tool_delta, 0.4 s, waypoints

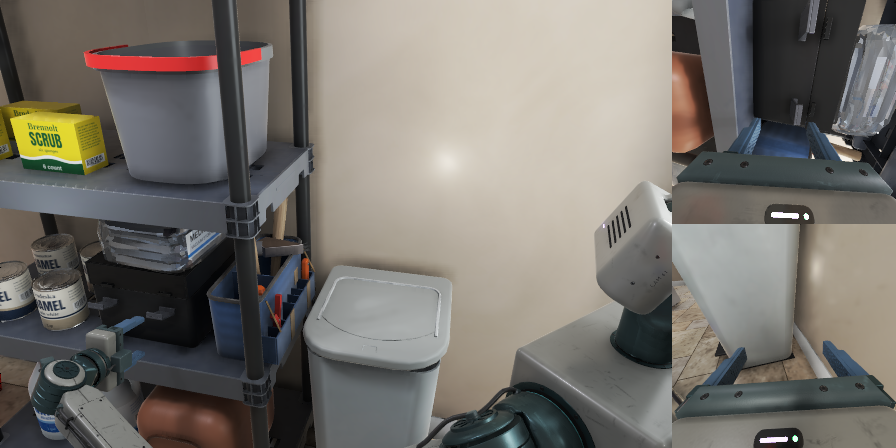R 493 988 950, -86 27 44, 45 -4 89, 110. L -411 645 831, 24 24 94, 6 -97 24, 66. Camera 1297, 0 42 91, 100 0 0

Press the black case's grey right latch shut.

R458498511 L501459510
